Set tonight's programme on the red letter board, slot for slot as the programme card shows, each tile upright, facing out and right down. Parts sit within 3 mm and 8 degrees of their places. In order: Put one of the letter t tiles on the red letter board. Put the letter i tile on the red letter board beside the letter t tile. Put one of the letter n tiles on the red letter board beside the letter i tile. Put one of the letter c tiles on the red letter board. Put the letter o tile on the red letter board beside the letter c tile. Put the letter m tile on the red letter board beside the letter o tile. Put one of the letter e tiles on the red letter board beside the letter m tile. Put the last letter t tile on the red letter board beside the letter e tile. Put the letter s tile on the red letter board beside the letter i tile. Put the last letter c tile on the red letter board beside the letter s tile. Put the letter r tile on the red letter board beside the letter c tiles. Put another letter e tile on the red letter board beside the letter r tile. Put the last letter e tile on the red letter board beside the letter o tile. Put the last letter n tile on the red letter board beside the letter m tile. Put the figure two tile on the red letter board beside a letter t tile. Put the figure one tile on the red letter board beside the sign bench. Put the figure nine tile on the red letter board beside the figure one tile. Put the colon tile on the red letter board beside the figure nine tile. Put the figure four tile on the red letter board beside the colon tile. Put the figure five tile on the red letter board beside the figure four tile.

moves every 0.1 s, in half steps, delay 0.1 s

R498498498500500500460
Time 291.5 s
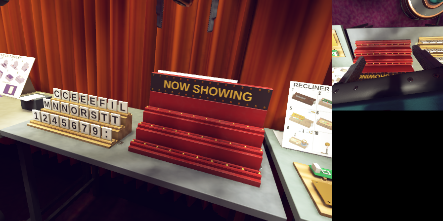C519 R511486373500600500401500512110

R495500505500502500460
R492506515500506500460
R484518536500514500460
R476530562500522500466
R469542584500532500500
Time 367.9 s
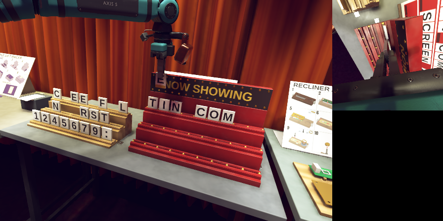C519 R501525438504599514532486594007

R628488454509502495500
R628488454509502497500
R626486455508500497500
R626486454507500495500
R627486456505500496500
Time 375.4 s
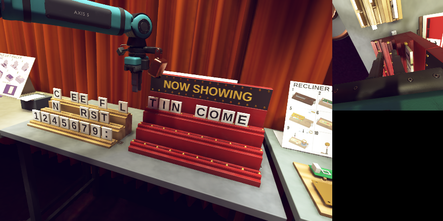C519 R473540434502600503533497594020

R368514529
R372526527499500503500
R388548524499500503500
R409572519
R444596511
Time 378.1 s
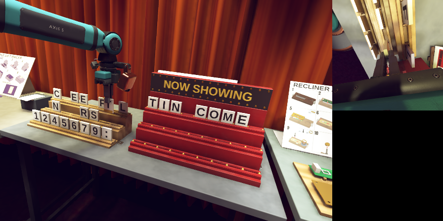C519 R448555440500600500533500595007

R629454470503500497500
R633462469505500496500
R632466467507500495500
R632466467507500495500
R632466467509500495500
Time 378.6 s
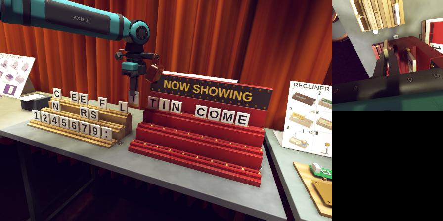C519 R476545434501600504533497594007

R632466467509500495500
R632466465509500495500
R632468465509500495500
R631468468511500496500
R631468468511500496500
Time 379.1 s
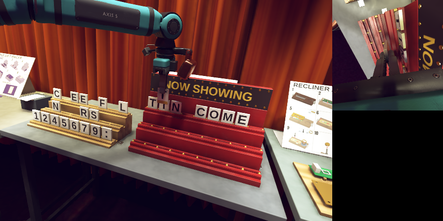C519 R505538427503599510532489594007

R631466468511500494500
R632466465511500494500
R630466466509500495500
R630468466509500495500
R631468468509500495500
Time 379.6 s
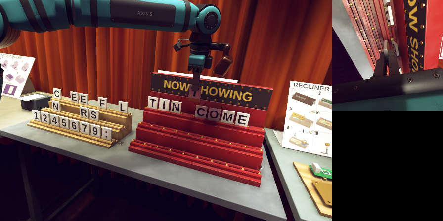C519 R534531420506598518532481593007

R631468468
R631468468508502497500
R629468471
R631474470504500499500
R630484472
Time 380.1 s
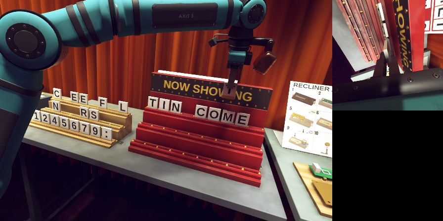C519 R563524414508597523532475592007

R620508473502500499500
R600534478
R564568484
R533594493
R509600497
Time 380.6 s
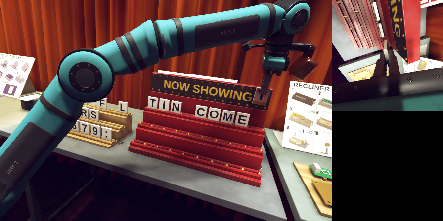C519 R588528408508597525531474591007

R499590498
R497566499
R497542499
R497520499
hold
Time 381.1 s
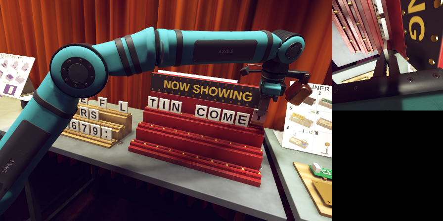C519 R590546408508597525532474591007

hold
hold
R499498498
R497502497
R497508497
R497510497
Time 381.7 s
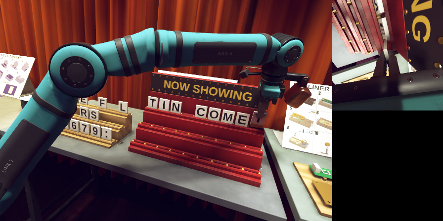C519 R590548408508597524532474591007

R497510499
R497508499
R497508499
R497506499
R498504501
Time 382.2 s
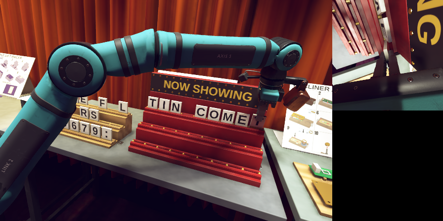C519 R589551408508597524532474591007

hold
R497498499
hold
hold
R499496498500500500513
hold
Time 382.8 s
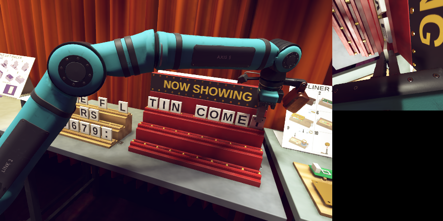C519 R589552408508597524532474591007

hold
R497498499
R499496503504500499500
R501494508511500494500
R503492514516500492500
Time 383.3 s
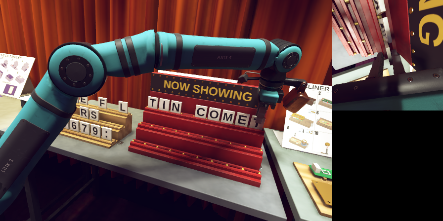C519 R590551409508596525531473591020

R503490516519500493500
R503490514515500495500
R503492509511500496500
R499488503508500497500
R496478495
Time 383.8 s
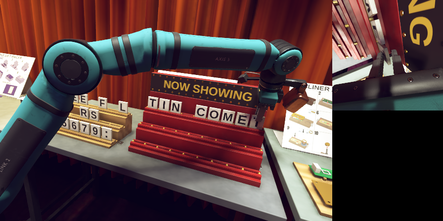C519 R591550412512593536530462588020

R487462487
R475442481
R447438482
R413448494
R386470508
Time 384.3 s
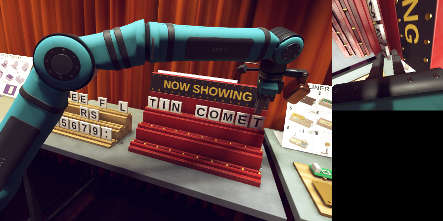C519 R586541410513592537530461587020

R371490519498500501500
R369506524494500502500
R367514527492500503500
R368516529491500503500
R368514529491500503500
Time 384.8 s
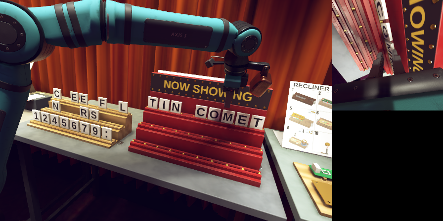C519 R558541414512593534530464588020

R368514529489500504500
R368516529487500505500
R368516529487500505500
R367516531487500505500
R366516530486498507500
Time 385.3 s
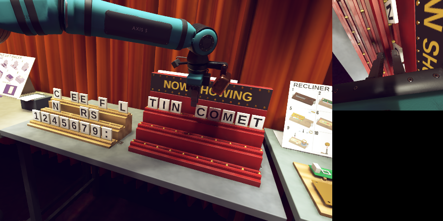C519 R529545421510596525532473591020

R368516529486498507500
R370516528486500507500
R368516528485500505500
R368516528485500505500
R368516529487500505500
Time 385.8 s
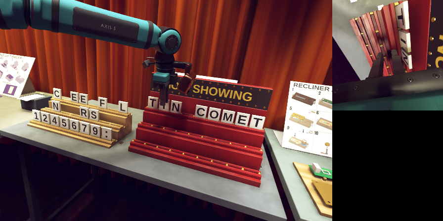C519 R501550428506599514532485593020

R369516530487500506500
R368516529489500506500
R369516531489500506500
R368516529491500503500
R369516531491500505500
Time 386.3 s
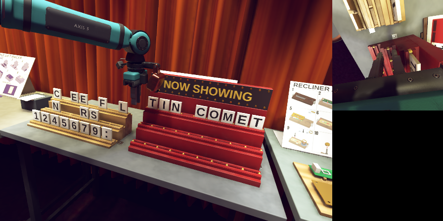C519 R472554435502600505533494594020

R368516529493498505500
R369520531495498504500
R369520531
R372528529499500503500
R383536527
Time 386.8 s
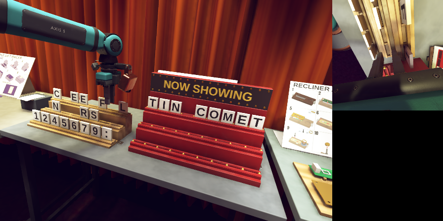C519 R444559442501600500532500595020

R408548521
R441558514
R470556506
R491546503
R496528501
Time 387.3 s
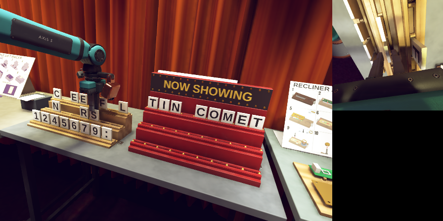C519 R429570445500600500532500595020

hold
hold
hold
R499498498500500500480
hold
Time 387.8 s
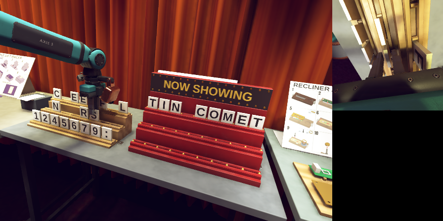C519 R428573446500600500532500595020

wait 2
R499496498
R499486498
R501470497
R505444496
R516426492
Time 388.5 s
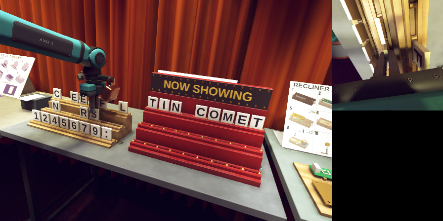C519 R428571446500600500532500595007

R544420487
R575430479
R602450471
R617468466
R623482464
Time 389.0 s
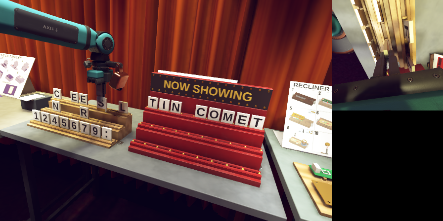C519 R440556443499600500532500595007

R625492464
R625496464
R627498463
R627500463
R625500464
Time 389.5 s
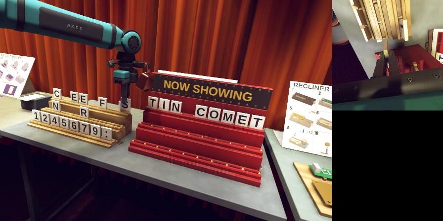C519 R467554435499600500532500595007

R621506465
R616512467
R598520471
R577528478
R545528485
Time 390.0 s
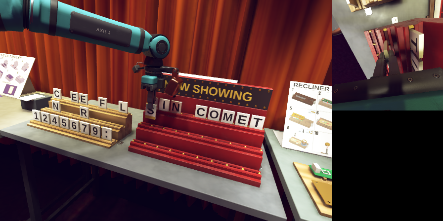C519 R493556428499600500532500595007

R521524493
R505514496
R499506498
hold
hold
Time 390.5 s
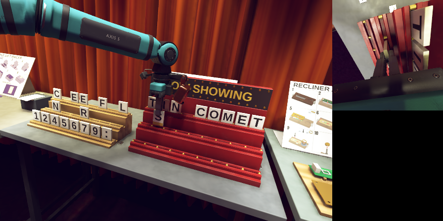C519 R499561427500600500532500595007

hold
R497500499
R497504499
R497508499
R499510498
R499510498
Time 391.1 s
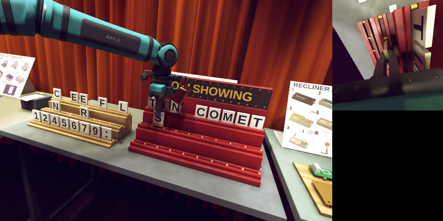C519 R499562427500600500532500595007

R499510498
R497510499
R497510499
R497510499
R497508499
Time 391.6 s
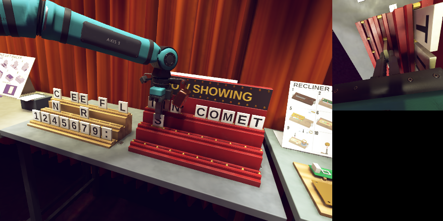C519 R499565427500600500532500595007

R497506499
hold
hold
hold
R499498496500500500513
hold
